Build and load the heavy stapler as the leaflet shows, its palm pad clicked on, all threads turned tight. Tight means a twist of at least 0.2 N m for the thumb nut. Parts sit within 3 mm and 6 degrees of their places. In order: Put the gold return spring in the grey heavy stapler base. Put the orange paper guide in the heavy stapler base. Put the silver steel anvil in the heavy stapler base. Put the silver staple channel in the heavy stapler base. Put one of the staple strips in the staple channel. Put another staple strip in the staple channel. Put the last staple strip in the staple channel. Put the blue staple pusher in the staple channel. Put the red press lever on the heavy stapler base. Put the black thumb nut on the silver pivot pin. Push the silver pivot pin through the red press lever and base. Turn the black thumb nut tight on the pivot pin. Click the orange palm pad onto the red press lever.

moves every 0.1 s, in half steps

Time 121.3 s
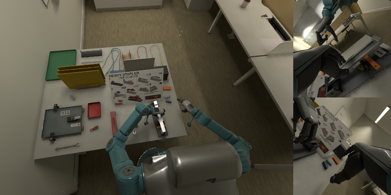C564 R570742350480591537457458580056t515498625i515596625m506543574e651722274 L530754335516599504405517475020t515471624i522436625m505435625e456726275

L502510499
hold
hold
hold
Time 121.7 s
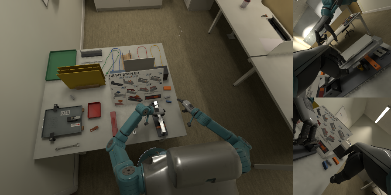C564 R570742350480591537457458580056t515498625i515596625m506543574e651722274 L530755335516599505405517475020t515471624i522436625m505435625e456727275

L498500501501498497500m500507497
L497502499500496496500
L497506497500496496500
L497508499498498496500
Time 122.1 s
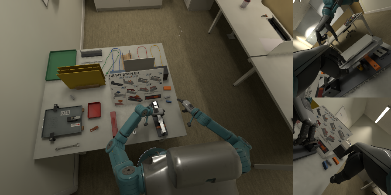C564 R570742350480591537457458580056t515498625i515596625m506543574e651722274 L530757335519598505406519473020t515471624i522437625m504436625e456728273

L498508501
L500508500497500499500
L500510500
L500510500497500499500
